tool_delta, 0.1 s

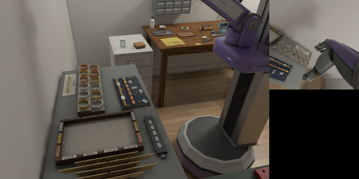R -81 152 1055, 0 100 0, -99 0 -15, 93, tips 15 -10 122, 21 103 119, 4 105 123, -13 105 119, -28 101 98. Base. Camera 652, -1 56 83, 100 1 0

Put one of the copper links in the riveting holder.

R500500500500500500491t500500500i496500500m500461494r500464501l501481507 B500500500
